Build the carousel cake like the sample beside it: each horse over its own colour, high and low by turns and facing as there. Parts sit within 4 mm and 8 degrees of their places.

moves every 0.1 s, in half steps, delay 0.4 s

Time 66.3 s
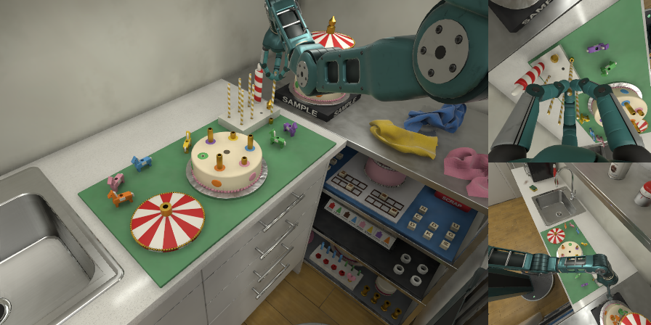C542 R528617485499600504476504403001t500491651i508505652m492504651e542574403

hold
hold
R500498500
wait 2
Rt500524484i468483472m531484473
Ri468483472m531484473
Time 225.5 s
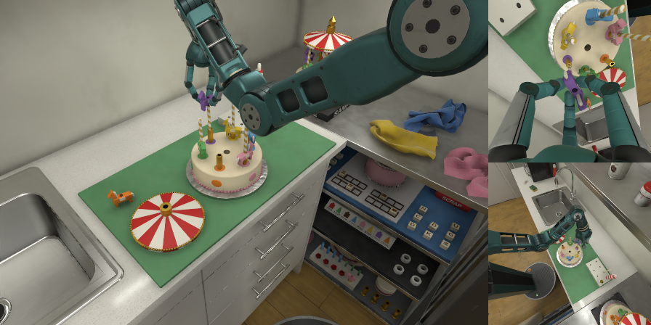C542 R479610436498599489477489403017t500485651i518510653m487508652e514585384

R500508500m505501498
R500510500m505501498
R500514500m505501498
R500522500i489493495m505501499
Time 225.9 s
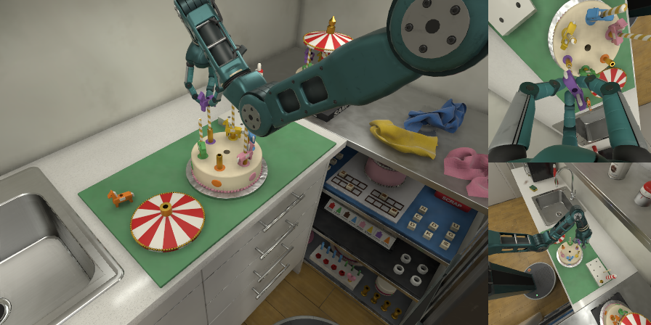C542 R479610436498599489477489403017t500485651i518510653m487508652e514585384

R500532500i489493495m505501499
R501542498i489493495m505501499
R501554498502500501500m505501498
R500560500m505501498
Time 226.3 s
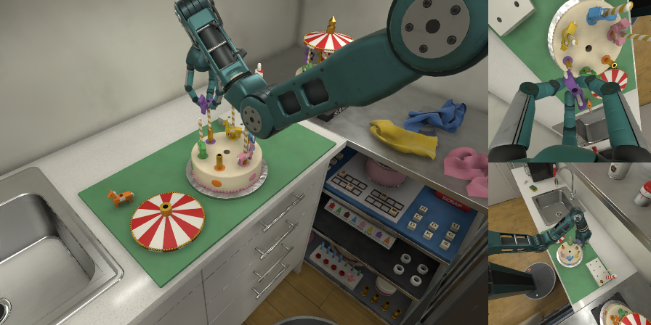C542 R479613436498599489477489403017t500485651i518510653m487508652e515586384

R500552500m505501498
R500534500m505501498
R500520500i489493495m505501499
R500512500i489493495m505501499
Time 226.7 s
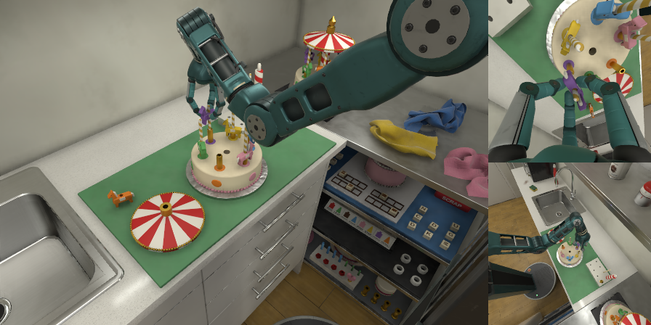C542 R479622436497599489477489403017t500485651i518510653m487508652e517589381

R500506500i489493495m505501499
R500504500i489493494m505501498
R500504500i489493494m505501498
Rm505501498
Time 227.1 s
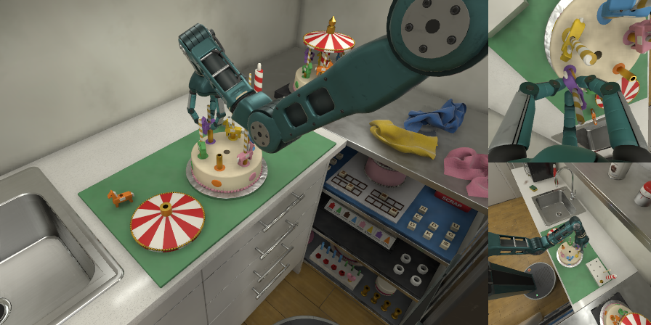C542 R479629436497599489477489403017t500485651i518510653m487508652e518591379

Ri489493495m505501499
Ri489493495m505501499
Ri489493495m505501499
Rm505501498
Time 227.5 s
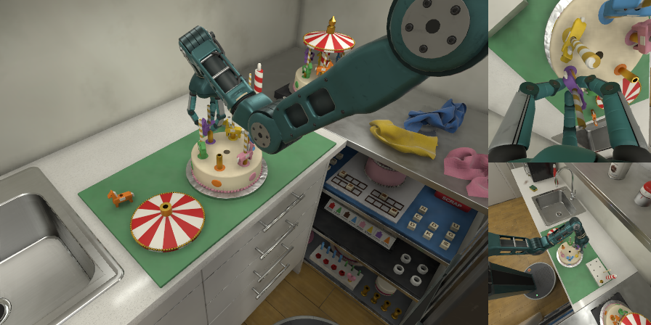C542 R479630436497599490477489403017t500485651i517510653m487508652e519592379

Ri492494496m504501498
Rt500501500i497498499m501500500
Rt500499500i501500500m499500500
Rt500498500m499501500
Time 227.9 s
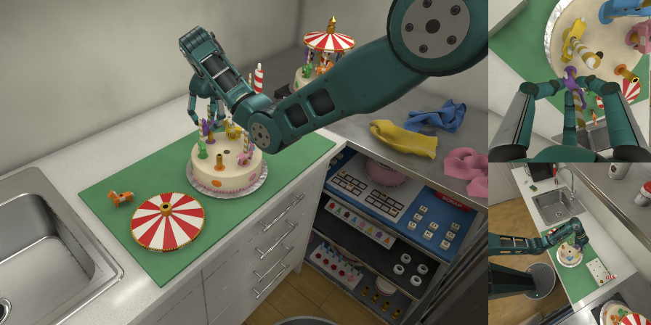C542 R479630436497599490477489403017t500485651i518510653m487508652e519592379

Rt500497500i501501500m498501500
Rt500497500i501501499m497502500
Rt500495500i504502499m494504500
Rt500495500i503502499
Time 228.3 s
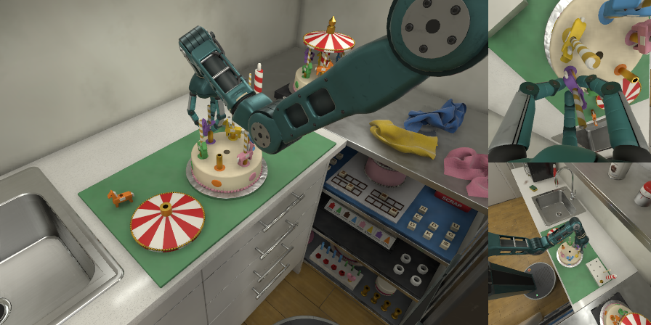C542 R479630436497599490477489403018t500485652i519511654m487508652e519592379

Rt500496501i501500500
hold
R500498500t500497501i500500499m498501501
R500490500i501500500
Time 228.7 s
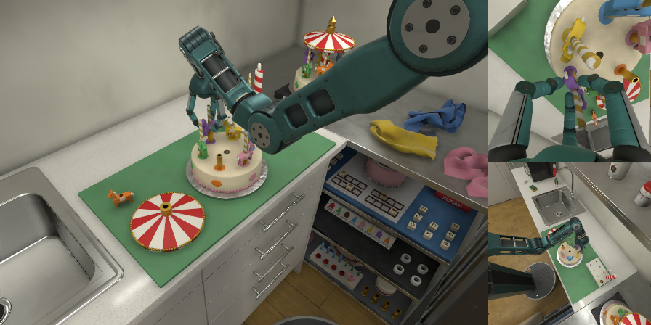C542 R479630436497599490477489403027t500479652i522512653m482510652e519592379

R500474500t500498500m498501500
R500448500
R500428500
R500418500
R503420502t500503500i497498500m502499500
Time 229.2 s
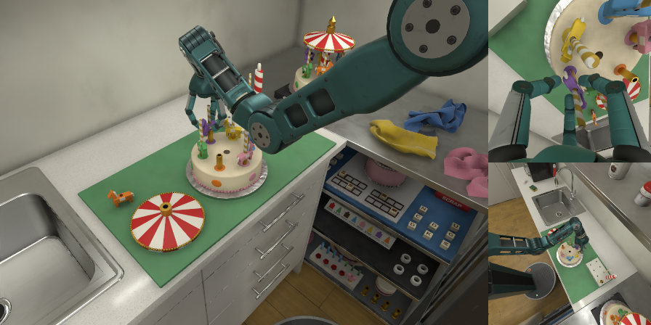C542 R479629436497599490477489403033t500475653i522513652m479512653e519592379

R516434505500498500500t500505500i495497500m504498500
R534448512503496500500t500505500
R564456519512494501500t500504500i496498500m504498500
R587456528519490502500t500503499i496498498m503498499
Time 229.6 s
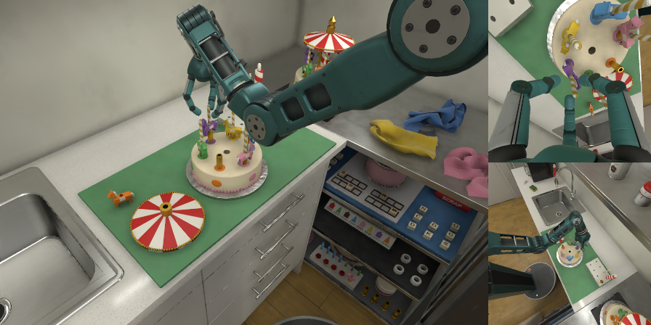C542 R479617436497599490477490403035t500474653i523513653m478513652e516588382

R607456533523488503500t500506498i492496497m507496498
R617454536524486501500t500501500i499499500m501500500
R621456537526486503500t500498501i502501501
R618458537527486501500t500497501
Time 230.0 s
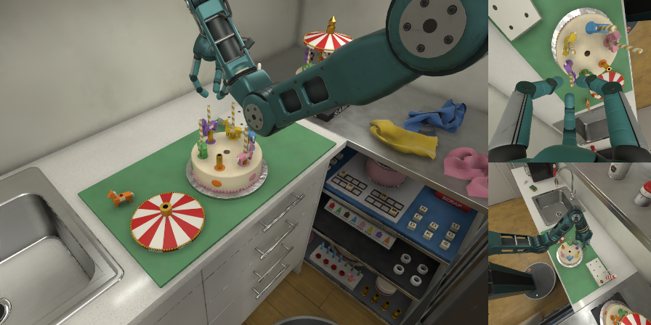C542 R483606438497600492478491403026t500479653i518511653m481511652e517586385

R611462534524486501500
R598466531520488500500
R576474524513494500500
R552482518506498499500
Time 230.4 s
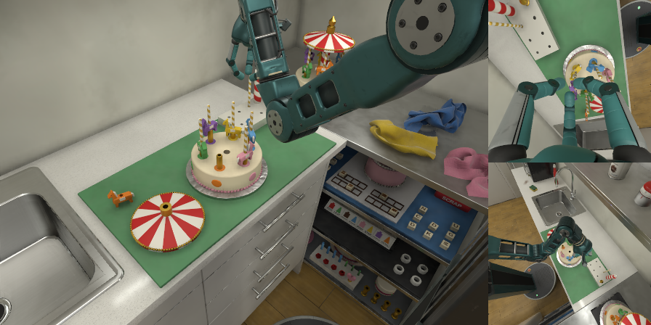C542 R508595446494599510488510401018t500482652i515508652m484509652e529592387

R525490510
R508496503
hold
R498500499501500498500
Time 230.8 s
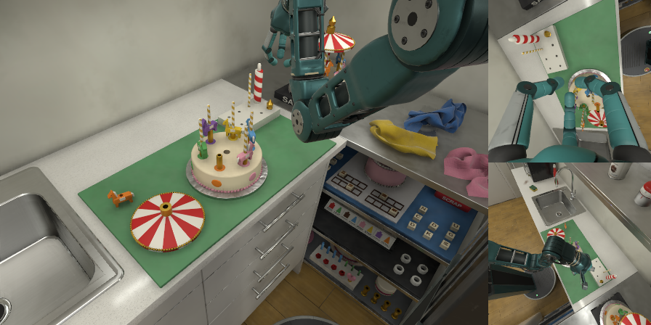C542 R528588453492597524496524403022t500481652i516509652m483510652e541594390

hold
hold
hold
R500508500e500506500
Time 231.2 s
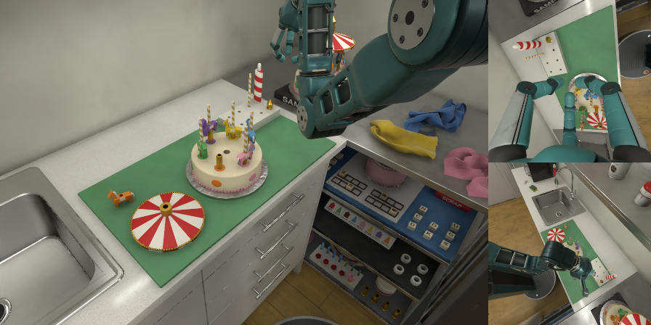C542 R532587454492597524496524403022t500481652i516509652m483510652e543593391

R500518500e500518500
R500532500e502532501
R500542500e500542500
R500552500e501550496
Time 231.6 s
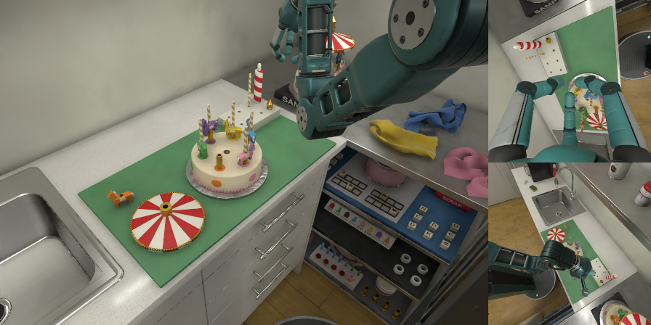C542 R532587454493597525496525403022t500481652i516509652m483510652e543593391

R500556500e502550494
R500554500e502550494
R500548500e501546498
R500544500e500544500
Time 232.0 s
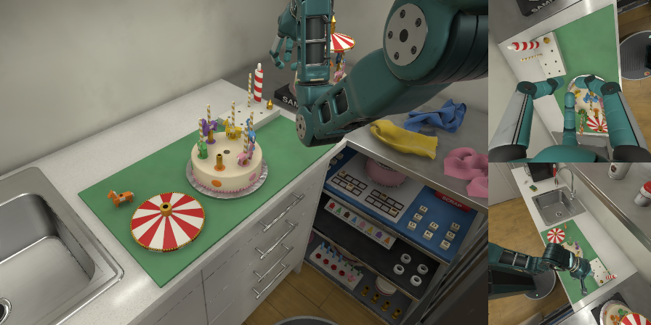C542 R532593454493597525496525403022t500481652i516509652m483510652e543599391

R500540500e500542503
R500540500e500542503
R500544500e500544500
R500546500e500544500
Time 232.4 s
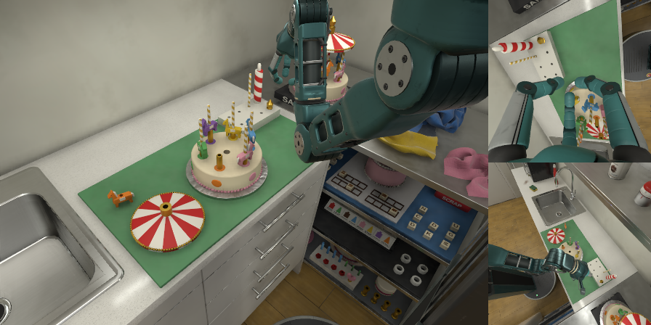C542 R532604454493597525496525403022t500481652i516509652m483510652e544609389

R500546500e500544500
R498542499e499544502
R500544500e500544500
R500542500e500542503
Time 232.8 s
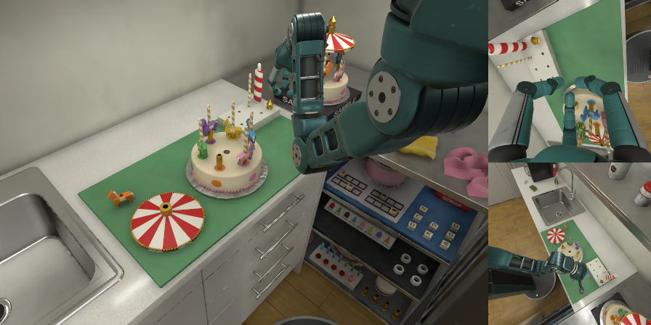C542 R532613454493597525496525403022t500481652i516509652m483510652e544618390

R500536500e499540507
R500524500e497530510
R500512500e499516507
hold
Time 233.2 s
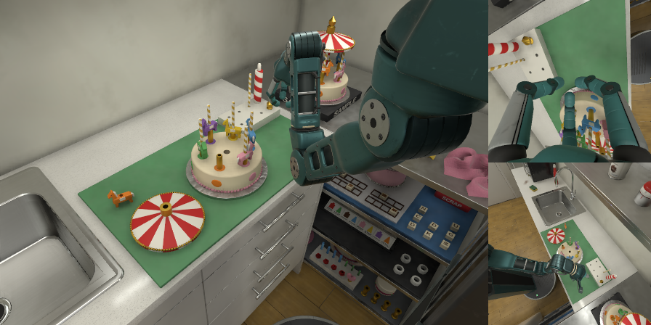C542 R532622454493597525496525403022t500481652i516509652m483510652e543627390

hold
R495498506
R491496518
R480490538496500499500
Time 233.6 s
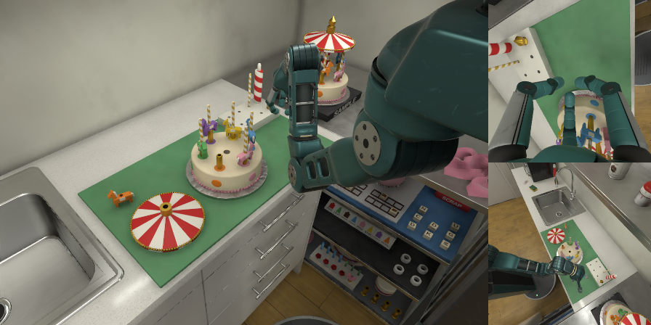C542 R532627454493597525496525403022t500481652i516509652m483510652e543634391

R472486555494498498500
R461478576491498495500
R455476589489496494500
R449472600488496496500
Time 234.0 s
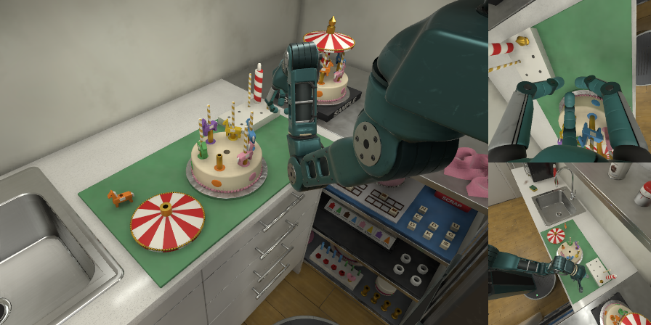C542 R531627456493597525496525403022t500481652i516509652m483510652e543632392

R447470603488496496500
R450470596489498494500
R455474587491498495500
R463480573494498498500
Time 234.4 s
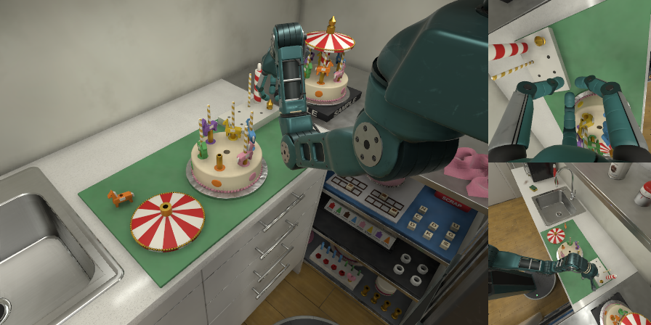C542 R524623470495598518498518402022t500481652i516509652m483510652e538621402

R470482558496498499500
R479488542
R485490529
R492496517
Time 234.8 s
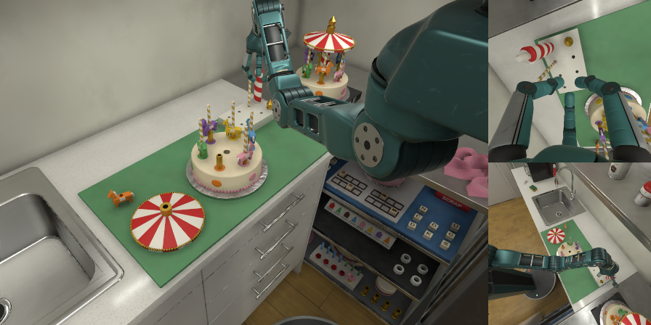C542 R514618489499600509501509400022t500481652i516509652m483510652e532598414

R495496509
R499500504
hold
hold
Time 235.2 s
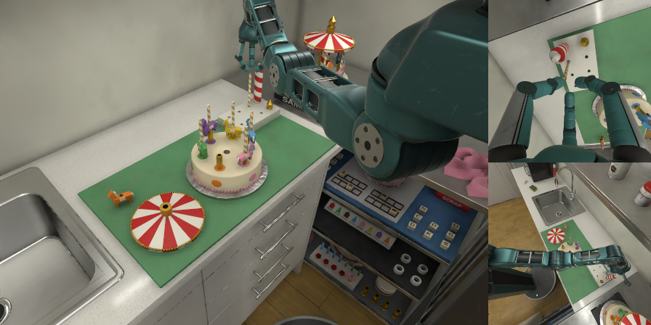C542 R509615498500600506502506400022t500481652i516509652m483510652e529581418

hold
R500512500
R500526503
R500544503
R500552503t500503500i498499500m501499500
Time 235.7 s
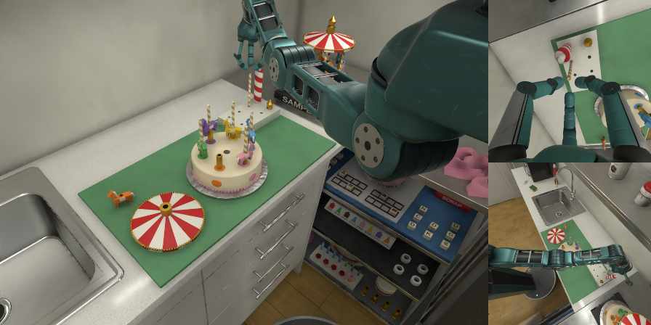C542 R509615499499600507502507400022t500481652i516509652m483510652e529579419

R502544501t500505500i496498500m503498500
R500528500t500505500
Rt500505500i496498500m503498500
R498504499t500505500i496498500m503498500
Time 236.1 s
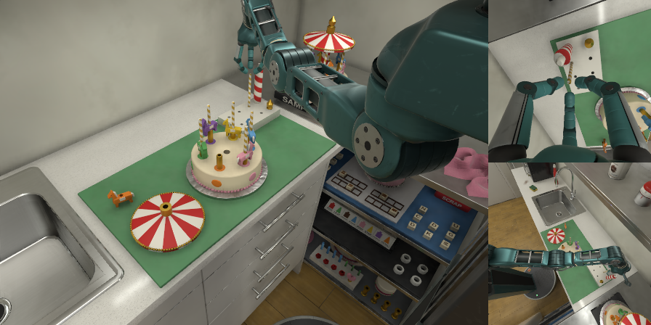C542 R509618500499600507502507400022t500481652i516509652m483510652e530581418

Rt500505500i496498500m503498500
Rt500505500i496498500m504498500
Rt500505500i496498500m504498500
Rt500501499i498499499m501499499
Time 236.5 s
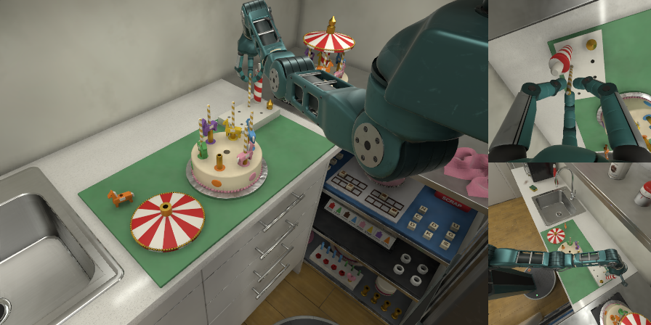C542 R509626500499600507502507400013t500486652i513507652m486508652e530585418

R500498500t500505496i492496495m507496495
R500490500t500513491i482490487m517490488
R500478500t500522486i473485478m527485479
R500466500t500524484i470483474m530483475
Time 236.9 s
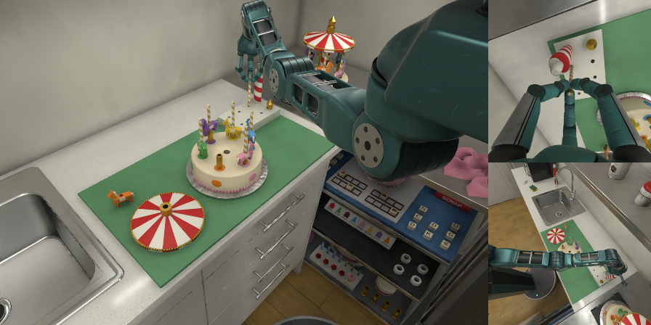C542 R509626500499600507502507400005t500491653i510506653m489506653e530585418

R501458498
R502458494m530483475
R501462488i470483474
R504466475504504501500
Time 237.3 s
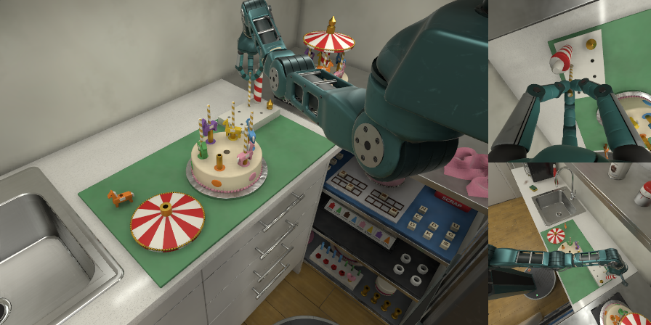C542 R509624500499600507502507400001t500493651i508504651m490506651e530584418

R505468461509508505500
R508470441512510507500m527484477
R511466427514512508500t500493505i502501502m497502503
R512472433511512509500t500497504i498499501m501500502
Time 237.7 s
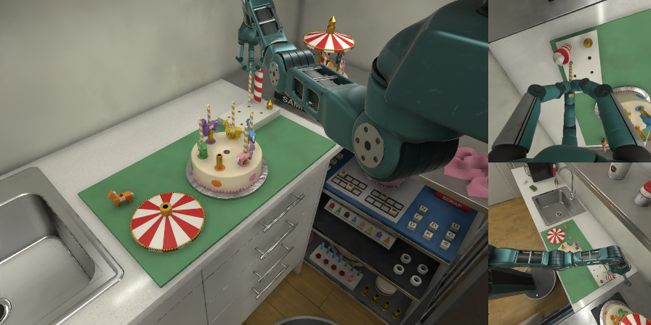C542 R509616499499600507502507400001t500495650i508504651m490506651e530581418

R507486462m502499501
Ri494497499m505497499
Rm506497499
Rt500503499i493496496m506496497
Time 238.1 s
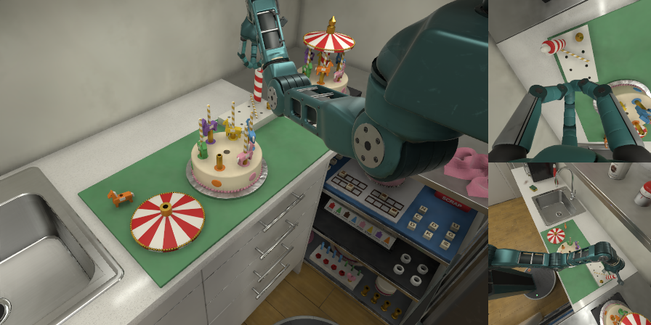C542 R510610491496599514496514401000t500498648i507504651m492505650e529597414

Ri492496495m507496496
hold
Rt500497501i498499499m501500499
Rt500481506i518510505m482510505
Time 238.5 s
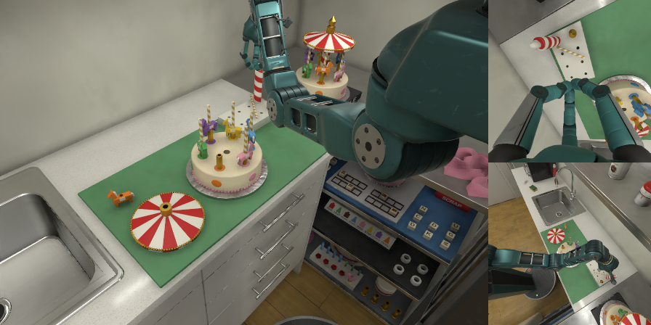C542 R511607484494598518491518402001t500495652i509505654m491505654e529600412

Rt500448507i540523506m463521506
Rt500433500i554531500m447530501
Rt500446494i542524496m453527494
Rt500472494i527516493m470518492
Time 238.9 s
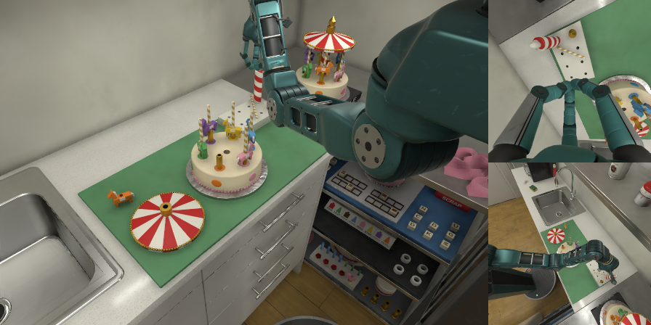C542 R511607484494598518491517402000t500495652i509505654m491505654e529600412

Rt500488497i515509495
hold
Rt500497498i504502498
Rt500501499i500500499m501499500
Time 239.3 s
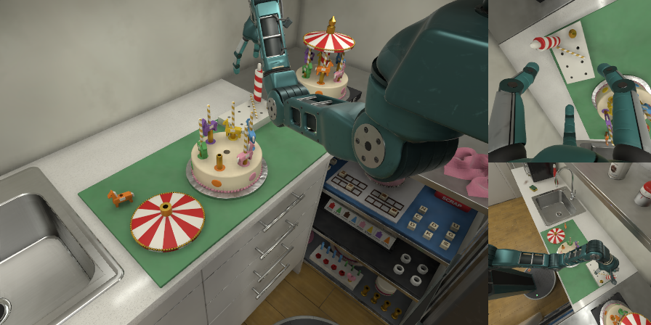C542 R511607484494598518491517402106t500436658i552530659m449530659e529600412

Rt500511499i495497499m506496500
Rt500514500i490494500m511494500
Rt500511500i490494500m510494500
Rt500506500i490494500m510494500
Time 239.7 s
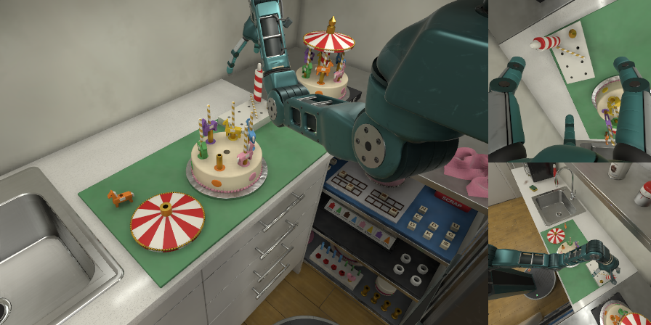C542 R511607484494598518491517402148t500416653i572542653m428542652e529600412

Rt500504500i490494500m510494500
Rt500504500i490494500m510494500
Rt500506500i490494500m510494500
Rt500507500i490494500m510494500
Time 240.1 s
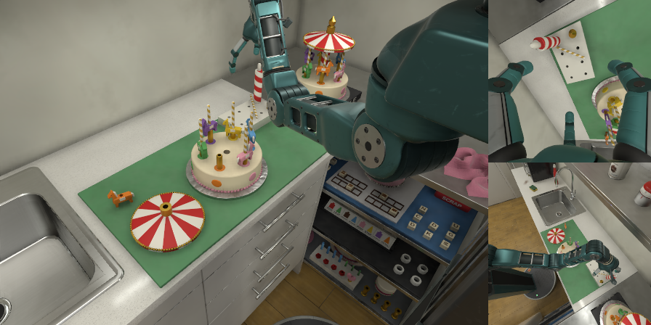C542 R511607484494598518491517402126t500430653i563536653m438536653e529600412

Rt500508500i490494500m510494500
Rt500509500i490494499m510494497
Rt500509500i490494494m510494492
Rt500509500i490494489m510494488
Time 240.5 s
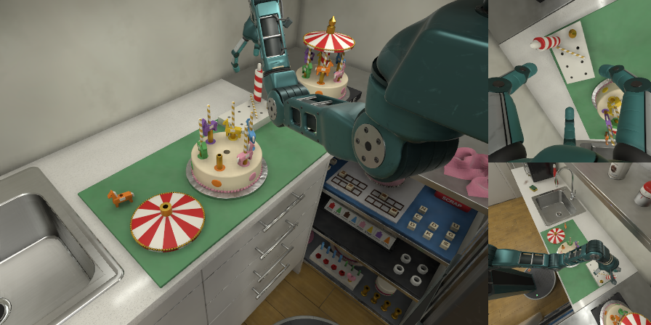C542 R511607484494598518491517402104t500436653i551529653m450529653e529600412

Rt500509499i489494485m511494487
Rt500512493i490494490m510494492
Rt500512489i491495495m509495496
Rt500512486i493496499
